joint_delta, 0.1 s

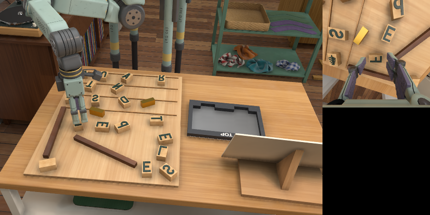R joints 45 109 -88 98 -71 90 -75, 736 47 74, 0 0 -100, 79 61 0, 55. Torso joints 619. Base. Camera 1369 521 728, -73 -23 -64, -33 94 3

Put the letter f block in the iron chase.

R500495495503494495502500 B500500500
